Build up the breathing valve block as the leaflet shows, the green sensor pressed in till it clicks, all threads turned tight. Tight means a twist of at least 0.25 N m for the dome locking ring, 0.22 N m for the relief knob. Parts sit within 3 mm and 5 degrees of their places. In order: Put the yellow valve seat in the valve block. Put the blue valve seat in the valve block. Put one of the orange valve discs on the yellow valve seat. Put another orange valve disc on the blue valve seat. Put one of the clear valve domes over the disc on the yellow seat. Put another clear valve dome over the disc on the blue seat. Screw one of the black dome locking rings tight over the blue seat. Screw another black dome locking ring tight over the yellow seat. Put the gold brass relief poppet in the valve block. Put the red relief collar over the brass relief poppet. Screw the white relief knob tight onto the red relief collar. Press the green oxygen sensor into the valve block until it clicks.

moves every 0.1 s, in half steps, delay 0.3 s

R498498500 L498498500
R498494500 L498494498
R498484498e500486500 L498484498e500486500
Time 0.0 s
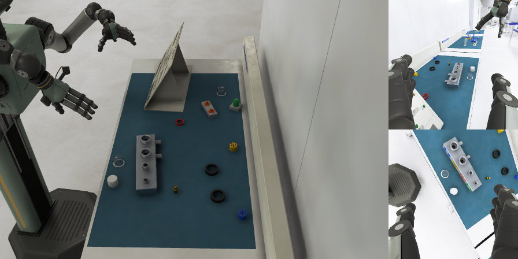C541 R391714522540590518586470459126t500425645i523574647m500574647r477574647e302645462 L408715643533507406406516469126t500576645i523426647m500426647r477426647e322754714

R496472498e500472498 L496470500e498470500
R496460498e500460500 L496458500e500460500
R496450500e498456502 L496450498e504456502
R498450500e500456502 L498450498e504456502
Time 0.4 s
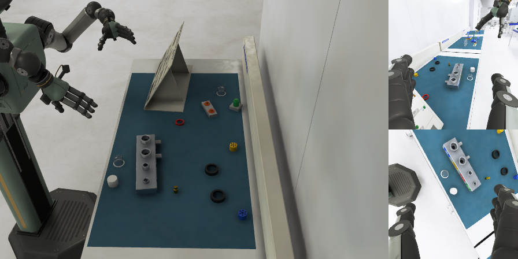C541 R392711522540590517586470459126t500425645i523574647m500574647r477574647e301644463 L409712643533507406406515469126t500576645i523426647m500426647r477426647e322753715

R498452500e500456502 L498452500e504456502
R498456498e500458500 L498456500e502458500
R498458498e500460500 L498458498e500458500
R498460498e502460500 L498460498e500460500
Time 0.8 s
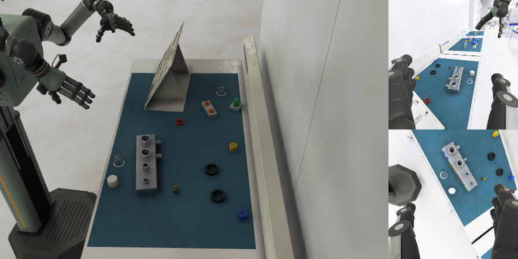C541 R391701523540590518586470459126t500425645i523574647m500574647r477574647e301635463 L408702643533507406406516469126t500576645i523426647m500426647r477426647e322744715

R496460500e502460500 L496460498e500460500
R496462500e502460500 L496460500e498462498
R498460500e500460500 L496458500e500460500
R498458498e500460500 L498458500e500460500
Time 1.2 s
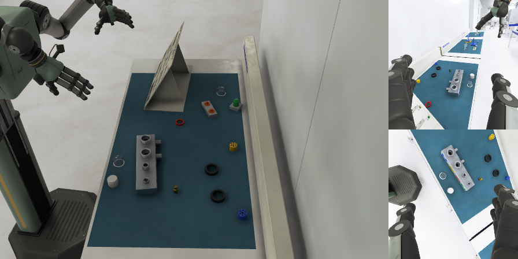C541 R391692522540590518586470459126t500425645i523574647m500574647r477574647e301626463 L408693643533507406406516469126t500576645i523426647m500426647r477426647e323734715

R498462498e502460500 L498462498e500460500
R496470498e504462498 L498468498e496462498
R496482500e504472496 L498482498e494472496
hold
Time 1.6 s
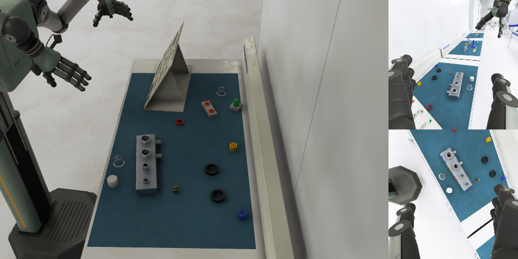C541 R391683522540590518586470459126t500425645i523574647m500574647r477574647e301617463 L408684643533507406406516469126t500576645i523426647m500426647r477426647e322726715

R498498498
L496496500
hold
hold
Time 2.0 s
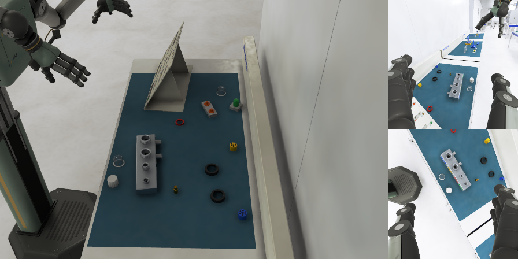C541 R391680523540590518586470459126t500425645i523574647m500574647r477574647e302611462 L408681643533507406406515469126t500576645i523426647m500426647r477426647e321720714

B502499500
B507494502
B515487505
B525480507
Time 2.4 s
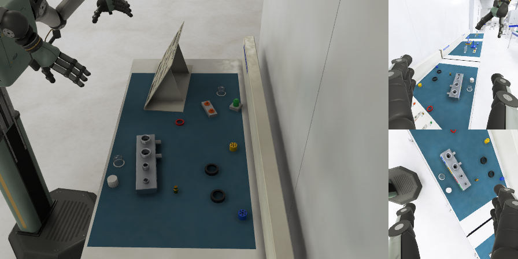C541 R391680522540590517586470459126t500425645i523574647m500574647r477574647e302611462 L408681643533507406406515469126t500576645i523426647m500426647r477426647e321720714

B533474509
L509500488 B539468511
B545464513
B548462514
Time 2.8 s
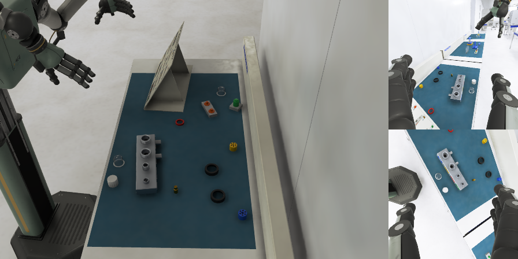C541 R398679517540590518586469460126t500425645i523574647m500574647r477574647e308611456 L413681638534507406407516467126t500576645i523426647m500426647r477426647e325720709

B551459515
B552458515
B551459514
B549461514
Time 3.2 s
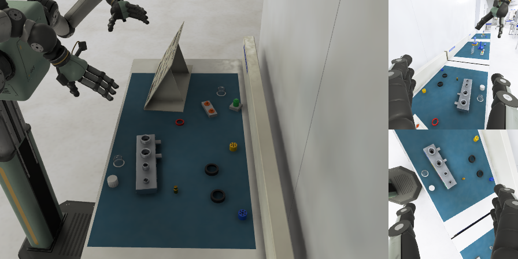C541 R419680502539590520588470463126t500425645i523574647m500574647r477574647e330611439 L430681623538507408408516463126t500576645i523426647m500426647r477426647e337720692

B545464513
B541467512
B534472510
B527478508
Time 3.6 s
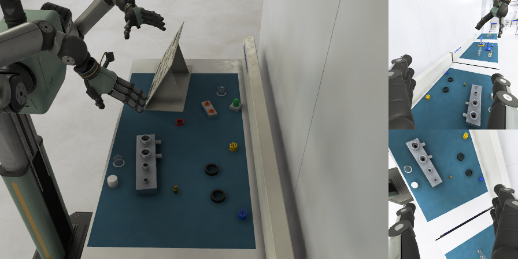C541 R445680485538590522590470468126t500425645i523574647m500574647r477574647e362611416 L450681606542507410410515459126t500576645i523426647m500426647r477426647e355720669

B518485505
B509492502
R491496507
hold
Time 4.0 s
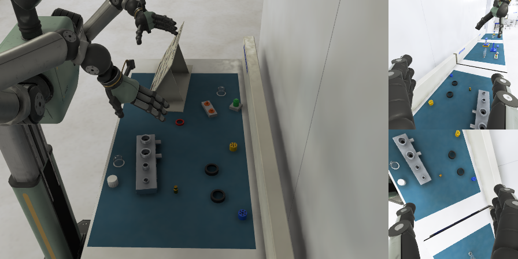C541 R458680477537590523591470470126t500425645i523574647m500574647r477574647e374611407 L459681598544507411411515457126t500576645i523426647m500426647r477426647e363720660

hold
hold
hold
hold
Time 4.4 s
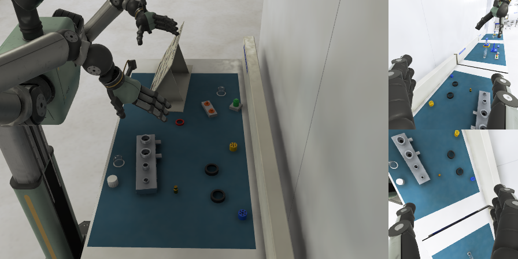C541 R458680477538590523590470470126t500425645i523574647m500574647r477574647e377612405 L459681598545507411411516457126t500576645i523426647m500426647r477426647e364720658

hold
hold
hold
hold
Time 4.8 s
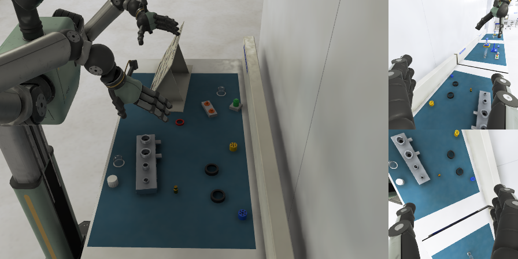C541 R459680477537590522591470470126t500425645i523574647m500574647r477574647e377611406 L460681598545507411411515457126t500576645i523426647m500426647r477426647e365720658

E508505
E529518
E552532
E562538
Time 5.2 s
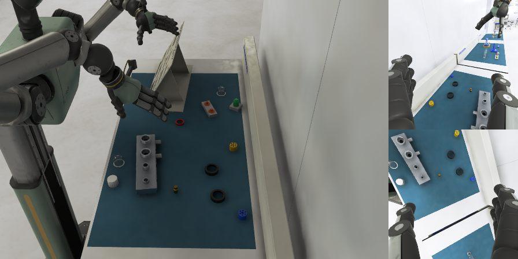C541 R458680477538590522590470470126t500425645i523574647m500574647r477574647e377611405 L460681598545507411411516457126t500576645i523426647m500426647r477426647e365720658

E551530
hold
hold
hold
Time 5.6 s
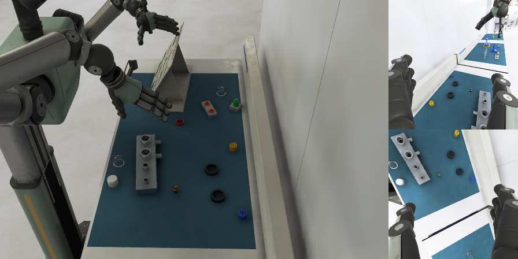C541 R459680477537590523591470470126t500425645i523574647m500574647r477574647e377611405 L460681598545507411411516457126t500576645i523426647m500426647r477426647e365720658

hold
hold
hold
hold
Li500497499r500497499
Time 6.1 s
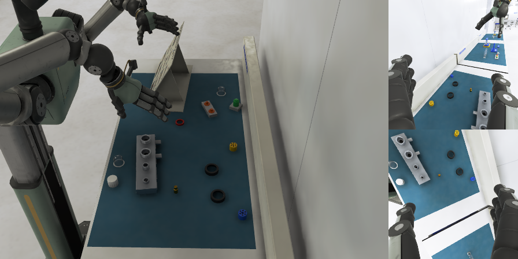C541 R459680477537590523591470470126t500425645i523574647m500574647r477574647e377611405 L460681598545507411411515457126t500576645i523426647m500426647r477426647e365720658

Li500489495r500489495
Li500480489r500480489
Li500481489r500481489
Li500484489r500484489
Li500489491r500489491
hold
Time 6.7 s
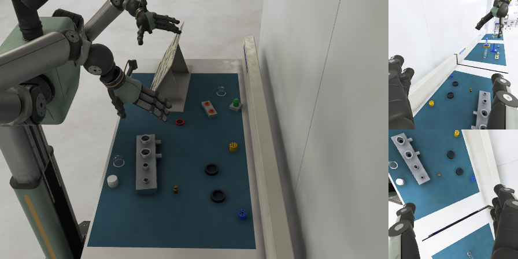C541 R458680477537590523590470470126t500425645i523574647m500574647r477574647e377611405 L460681598545507411411515457126t500576645i523408638m500426647r477408638e365720658

hold
L503506491501498503500t500499500m500501500
L511516481504498506500t500496500m500504500
L520534467507496509500t500493500m500508500
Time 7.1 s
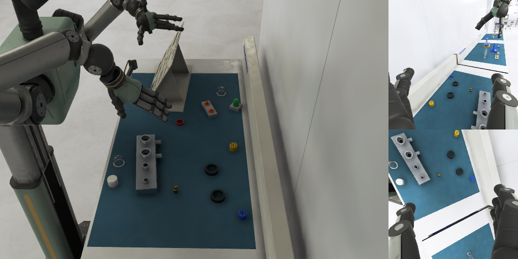C541 R458680477537590522590470470126t500425645i523574647m500574647r477574647e377611405 L460681598545507411411515457126t500576645i523398630m500426647r477398630e365720658

L528554457510492514500t500490500m500510500
L529572453511490517500t500489500m500510500
L529582455513488517500t500491500m500510500
L531586460513486517500t500493500m500510500
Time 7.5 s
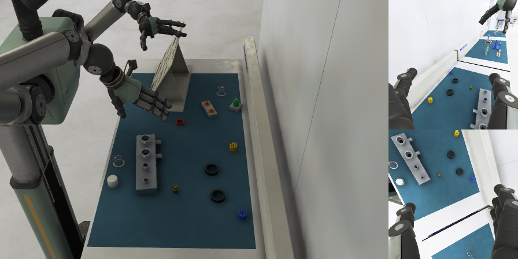C541 R458680477538590522590470470126t500425645i523574647m500574647r477574647e377611405 L464687593546513412412512455120t500570645i523397629m500433647r477397629e366719659

L535586466513486517500t500494500m500511500
L545584469513484517500t500494499m500511500
L555582471513484517500t500493499m500511500
L561576473511484517500t500492500m500511500
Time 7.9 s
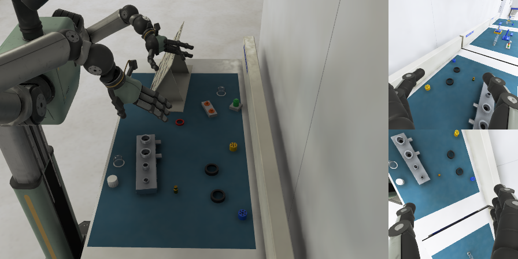C541 R458680477538590522590470470126t500425645i523574647m500574647r477574647e377611405 L472705584551527418415505448097t500560646i523397629m500445647r477397629e368719659

L566574475511482517500t500492500m500511500
L567572477512480515500t500491500m500511500
L567568477511480512500t500491500m500505500
L568568475511480512500t500491500m500504500
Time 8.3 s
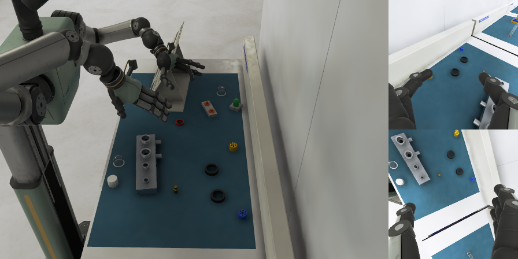C541 R459680477538590522590470470126t500425645i523574647m500574647r477574647e377611405 L484723578556540427421499439076t500552645i523397629m500459647r477397629e378719660

L571570474511480512500t500491500
L570572476511480512500t500491500
L567572477509480510500t500497499i500500501m500508498r500500501
L566574477509478510500t500486497i500503503m500525493r500503503
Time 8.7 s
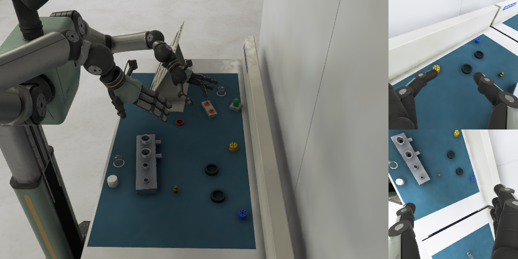C541 R458680477538590522590470470126t500425645i523574647m500574647r477574647e377611405 L500739574561551440431496427059t500543645i523397629m500466647r477397629e393724654

L566574477510478508500t500498500i500500501m500499500r500500501
L563574478508478507500t500498500
L563576478508476507500t500502501
L560572481509478505500
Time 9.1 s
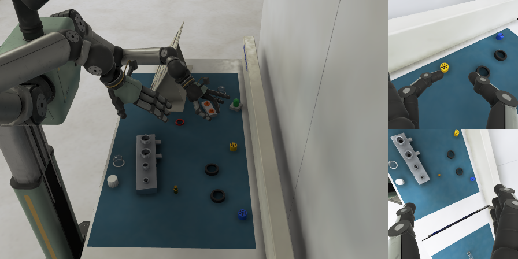C541 R459680476538590522590470470126t500425645i523574647m500574647r477574647e377611405 L516756569565560453444496418034t500533644i523398630m500481644r477398630e405732642

L551562482508480503500i500498498r500498498
L536544489504484501500i500498498r500498498
L521528495502490501500e517500481
L509510499
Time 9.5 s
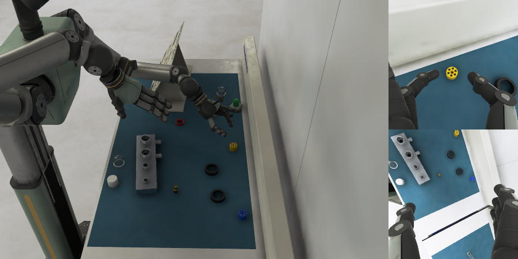C541 R459680476537590523590470470126t500425645i523574647m500574647r477574647e377611405 L531774564568566469459499409048t500534645i523399631m500468646r477399631e414738625

hold
hold
hold
hold
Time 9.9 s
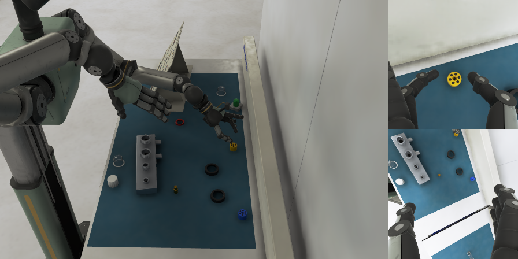C541 R458680476537590523590470470126t500425645i523574647m500574647r477574647e377611405 L534778563569567472463500407048t500534645i523399631m500468646r477399631e416738623

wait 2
L497496503
hold
L497498501
hold
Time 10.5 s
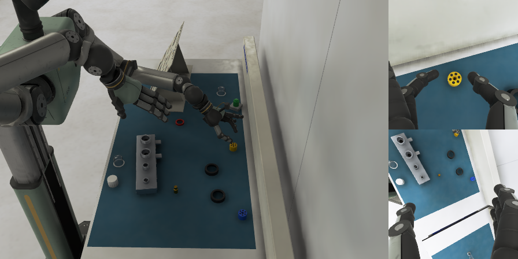C541 R459680476537590523591470470126t500425645i523574647m500574647r477574647e377611405 L534778563569567472463500407048t500534645i523399631m500468646r477399631e416738623

hold
L499510497
L500524494
L498536493
L498538493
L497534497
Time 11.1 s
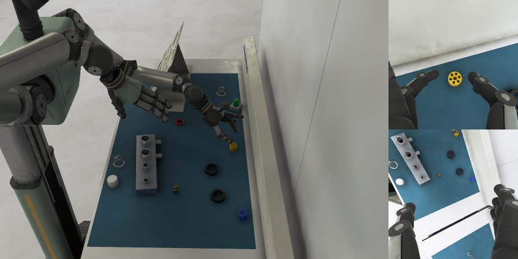C541 R458680476537590523590470470126t500425645i523574647m500574647r477574647e377611405 L534778563569567472463500407048t500534645i523399631m500468646r477399631e416738623

L498528499
L497514501
hold
L497498501
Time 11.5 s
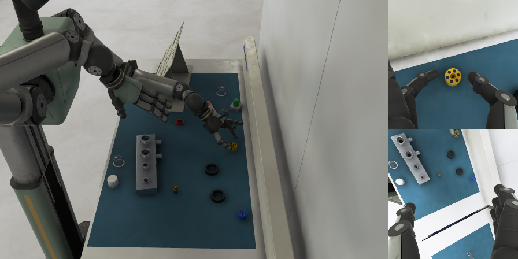C541 R459680476537590523590470470126t500425645i523574647m500574647r477574647e377611405 L534787562569567472463500407048t500534645i523399631m500468646r477399631e415740620

hold
Lt500498500i500498498m500502500r500498498
Lt500495500m500505500
Lt500491500m500508500
Lt500489500m500510500
Lt500498500m500502500
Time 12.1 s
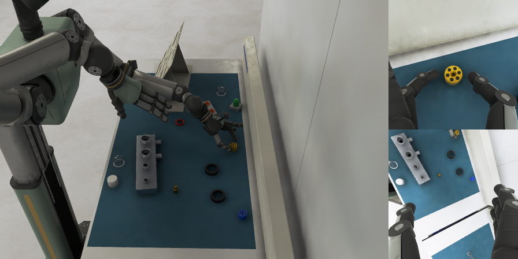C541 R458680476537590523590470470126t500425645i523574647m500574647r477574647e377611405 L534789562569567472463500407047t500533645i523400631m500469646r477400631e415740620

Lt500495499i500499499m500507499r500499499
Lt500498500i500497498m500502500r500497498
Lt500495500m500504500
Lt500499500m500501500
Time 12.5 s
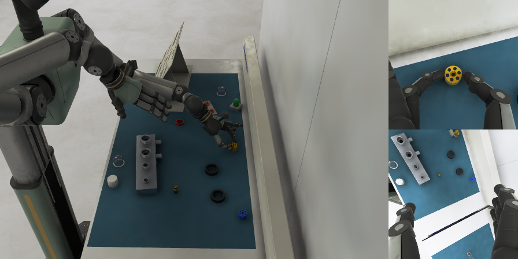C541 R458680476537590523590470470126t500425645i523574647m500574647r477574647e377611405 L534789562569567472463500407031t500525645i523400632m500477646r477400632e415740620

Lt500498499i500502502m500505498r500502502
L499496502i500506505r500506505
L499484502t500496499m500506499
L497468501m500505499
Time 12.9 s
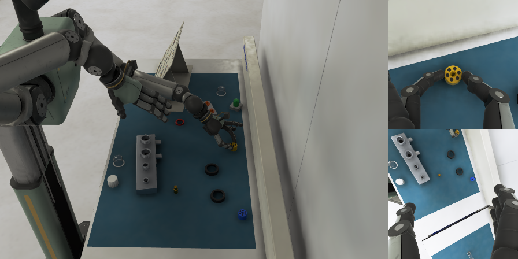C541 R458680476537590523590470470126t500425645i523574647m500574647r477574647e377611405 L534789562569567472463500407027t500524645i523398630m500478647r477398630e415740620

L489442500502506501500i500504503r500504503e509488516
L479420499503514503500i500504503r500504503e513482522
L458414498502520505500i500504503r500504503e508482526
L434422496502524505500t500497500i500503502m500503500r500503502e498486529
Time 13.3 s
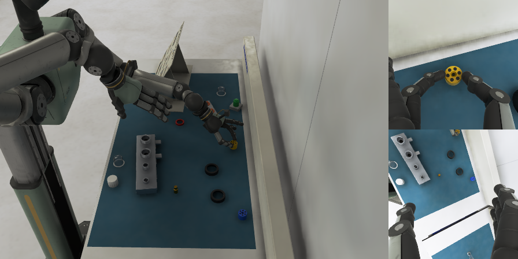C541 R459680476537590523591470470126t500425645i523574647m500574647r477574647e377611405 L533782562568567472461500408021t500522644i523404635m500482645r477404635e416739622

L411444494504526506500t500501501i500491492m500497502r500491492e484490533
L399468492502526505500t500498500i500491493m500502500r500491493e473494535
L393484490501526504500t500500501i500491493m500498501r500491493e463496538
L422494493501518504500
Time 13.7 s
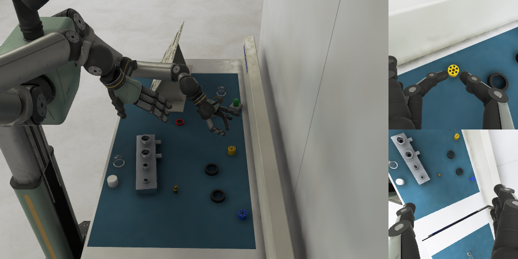C541 R459680476537590523591470470126t500425645i523574647m500574647r477574647e377611405 L523767561562569464449501414017t500519644i523408637m500485645r477408637e416737627

L465500496
hold
Lm500499500
L498498499500502500500
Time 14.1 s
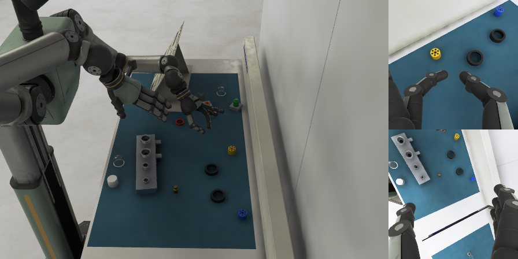C541 R458680476538590523590470470126t500425645i523574647m500574647r477574647e377611405 L505764559555571457437501422019t500519645i523397629m500483646r477397629e409736634

L497498501
hold
hold
hold
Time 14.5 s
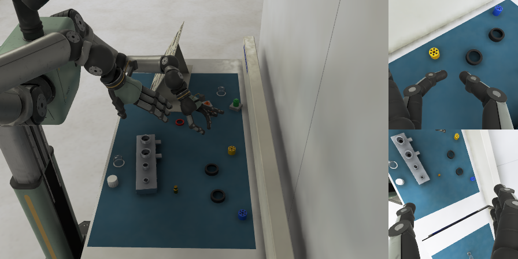C541 R459680476537590523591470470126t500425645i523574647m500574647r477574647e377611405 L505765559554572456436501423019t500519645i523397629m500482646r477397629e409736634

hold
L507502498500498500500t500503500m500497500
L520504498500494500500t500507500m500493500
L537510498499488497500t500510499m500490500
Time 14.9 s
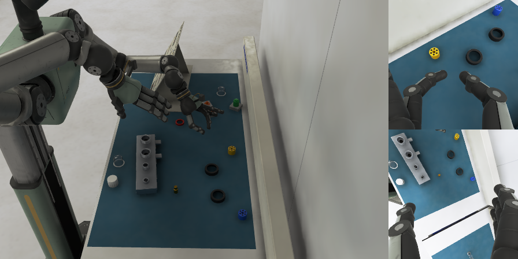C541 R458680476538590523590470470126t500425645i523574647m500574647r477574647e377611405 L505765559554572456436501423020t500519645i523397629m500482646r477397629e409736634

L554520496499484497500t500511499m500489500
L566532494498480495500t500509500m500492500
L572538494498478495500
L563542495498478495500
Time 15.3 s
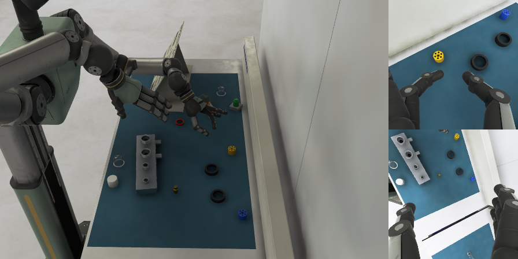C541 R458680476537590523590470470126t500425645i523574647m500574647r477574647e377611405 L512767559557571459441501419034t500526645i523397629m500475647r477397629e410736632

L551540495498480495500
L532534499498486495500
L517518500498492495500
L506508502
